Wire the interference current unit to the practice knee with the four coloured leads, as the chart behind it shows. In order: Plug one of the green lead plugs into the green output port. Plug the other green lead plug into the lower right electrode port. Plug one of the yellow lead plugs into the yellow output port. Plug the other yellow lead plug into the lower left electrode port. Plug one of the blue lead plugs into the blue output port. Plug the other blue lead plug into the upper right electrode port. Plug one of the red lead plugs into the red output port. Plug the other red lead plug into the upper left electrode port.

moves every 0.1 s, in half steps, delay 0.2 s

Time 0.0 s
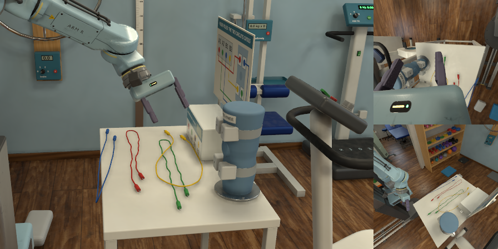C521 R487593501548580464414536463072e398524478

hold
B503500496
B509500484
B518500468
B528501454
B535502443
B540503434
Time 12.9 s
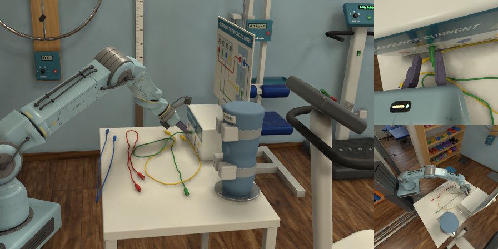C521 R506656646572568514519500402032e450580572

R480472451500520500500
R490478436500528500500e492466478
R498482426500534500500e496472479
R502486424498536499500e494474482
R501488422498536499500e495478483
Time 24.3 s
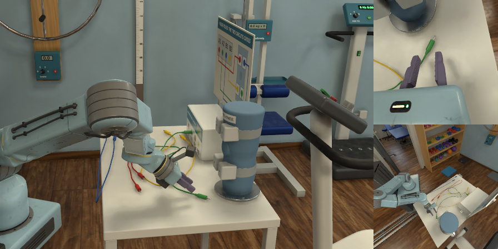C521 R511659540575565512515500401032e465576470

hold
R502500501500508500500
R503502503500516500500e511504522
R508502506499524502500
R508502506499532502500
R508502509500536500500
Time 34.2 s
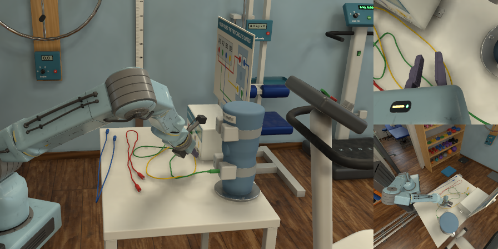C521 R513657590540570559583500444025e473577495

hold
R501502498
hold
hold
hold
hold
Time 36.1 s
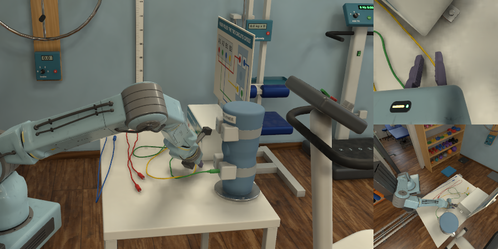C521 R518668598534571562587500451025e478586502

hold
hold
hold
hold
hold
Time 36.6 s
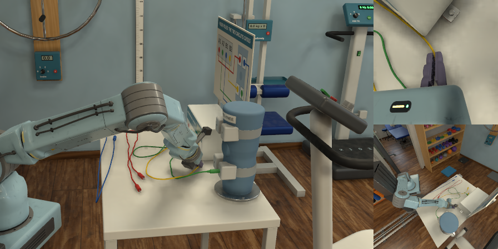C521 R518668598534571562587500451003e478586502

hold
hold
R497494497499500502500
R493486492
R487478484499500502500
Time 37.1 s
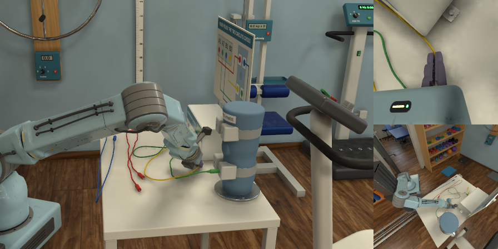C521 R518667598534571562587500451002e478585503

R481472472496502502500
R474466459496502502500
R469468449496500502500
R470470442496500502500
R465470441496502502500
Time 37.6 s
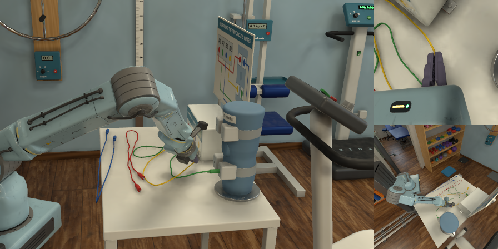C521 R512660589534573559587500451002e472573497

R466476437496502502500e464460453
R469484434497500503500e465466451
R470494429497500503500e466474450
R472500423495502503500e467480445
R473506422e470486445
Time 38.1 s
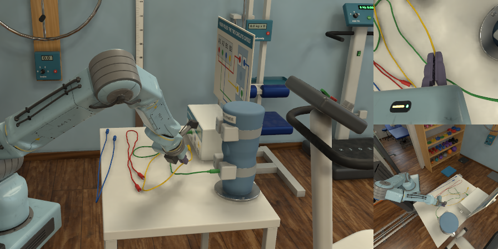C521 R504654573533575557587500450002e464565487

R475510423496500502500e469488447
R475516429496500502500
R479522434496502502500
R482526439496502502500
R484528449497500503500
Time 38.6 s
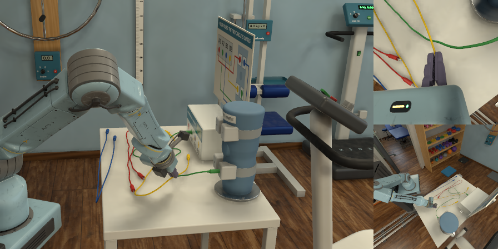C521 R497657553532578554586500449002e456562472

R488524464497500503500
R493514479
R496508489
hold
hold
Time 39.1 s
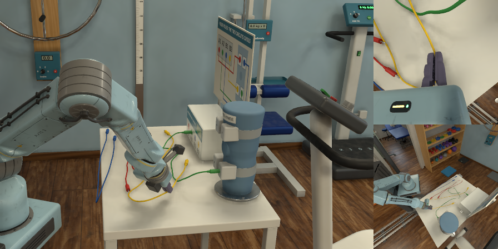C521 R493663542531580552586500448002e453565462

hold
hold
hold
hold
hold
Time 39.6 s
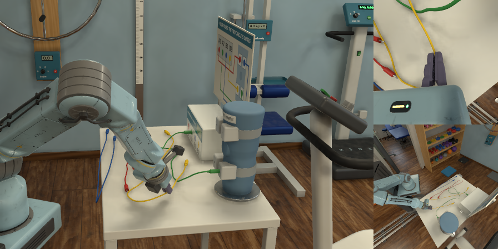C521 R493663542531580552586500448002e453565462

R500490497500500500530
R501478498
R502464510501496498500
R509452528504490498500
R519448553504486498500
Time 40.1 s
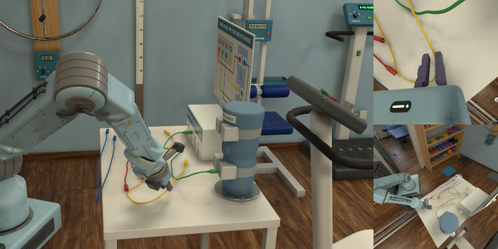C521 R493659542531580552586500449018e451562464

R525452577505482497500
R530466593508478496500
R532480598511478496500
R534496602510478498500
R532506600508480496500
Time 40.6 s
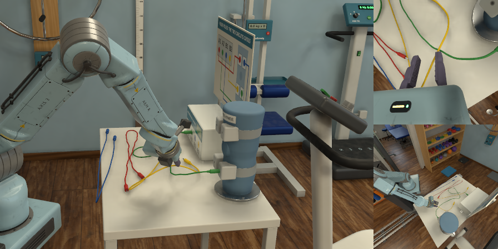C521 R500647563523575563594500465032e451550490

R532518600510480498500
R530530591510478498500
R522540574510480498500
R513544557510482498500
R506540533508486499500
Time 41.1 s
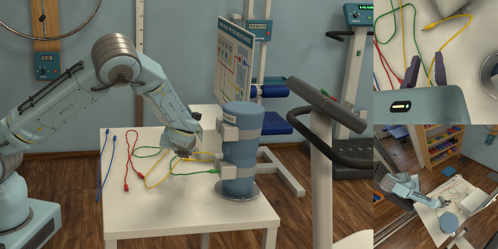C521 R508652587512569571599501483032e462559504

R503528515506490499500
R499512504
hold
R500500500
hold
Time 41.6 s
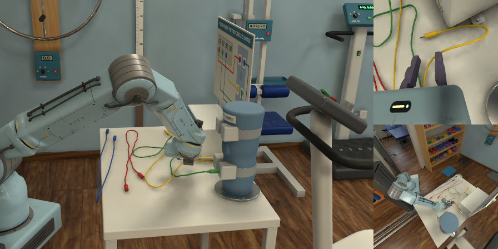C521 R509660594505566575600500493032e471571506

hold
hold
R498500499500506500500
R500500497498512499500
R501500498497520500500
R501500498497528500500
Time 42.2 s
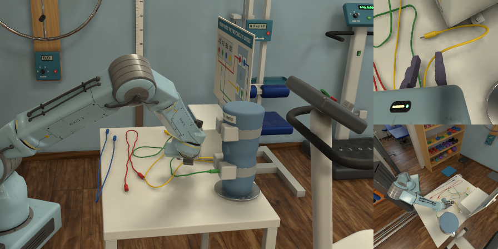C521 R509660594507566575600500491032e471571506

R501500496497534500500
R501500493496536502500e521552435
R501498493496536502500
R502498494497536500500
R501500493497536500500
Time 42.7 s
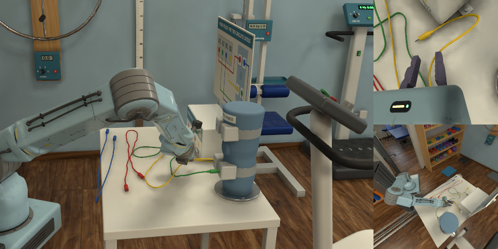C521 R509660593528568568592500462032e475581492

R499500494497536503500
R499500494497534503500
R501502493497532500500
R501502496497524500500
R500500497499516502500
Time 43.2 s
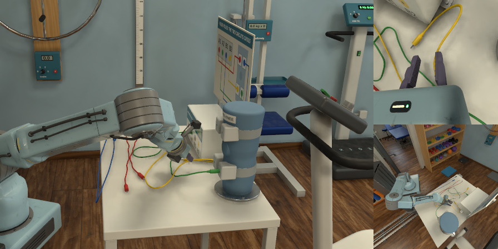C521 R509660591545570555577501436032e476585491

hold
hold
hold
hold
hold
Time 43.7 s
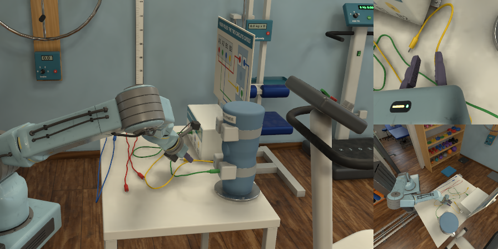C521 R509660590552571548568500427032e477585494

R500500500500500500468
hold
hold
hold
hold
hold
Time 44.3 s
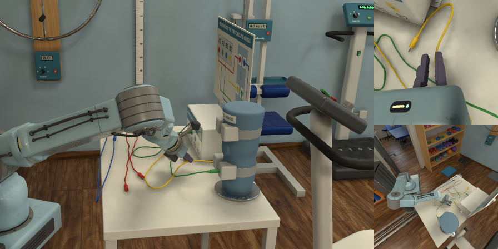C521 R509660590552571548568500427006e477585494

hold
hold
hold
R495496493
R490492484499496502500
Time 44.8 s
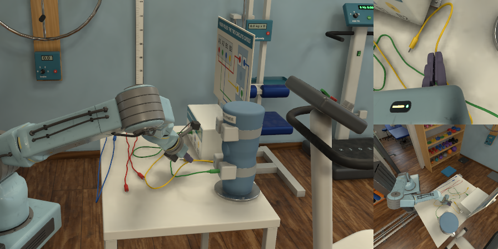C521 R509660590552571548568500427001e477585494

R483484473497494503500e487480472
R476478463497492503500
R472476455496490502500
R473480447495488503500
R475488442496488505500e466468447
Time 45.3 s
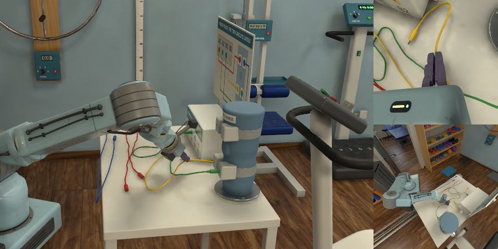C521 R506657585549572549571500430001e474580488

R474496433496490505500e467476442
R474500430496490505500e463476444
R477502430495488503500
R478506428496488502500
R476508427496490502500
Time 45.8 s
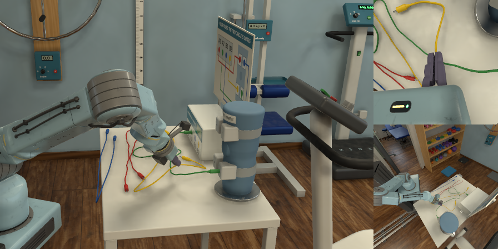C521 R498654568541576551578500437001e464571474

R478512431495490503500
R482516439495490503500
R484524443496490505500e475486477
R485528445496490505500e481490482
R487528449495490503500
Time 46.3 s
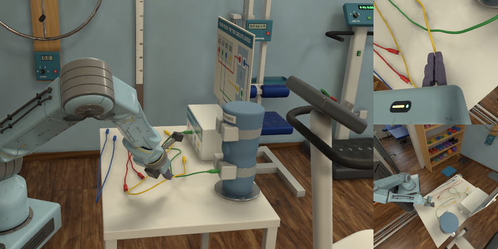C521 R492657547533579551584500446001e452564462

R488526454496490502500
R492520465496492502500
R495512478
R498506490
R499502494500498500500
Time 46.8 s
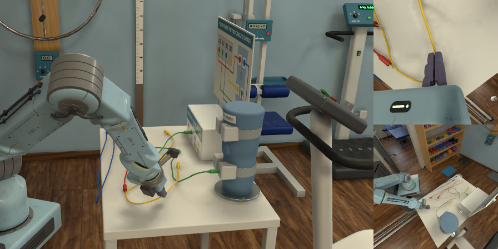C521 R489663535527582551589500454001e449561461

hold
hold
hold
hold
R499500502500500500530
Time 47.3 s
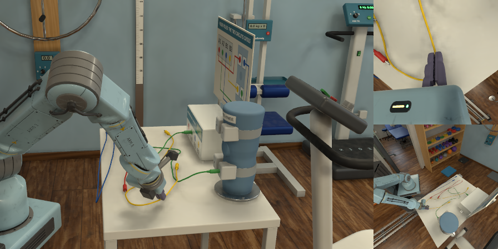C521 R489664534526582551589500455001e449561461

hold
hold
hold
hold
hold
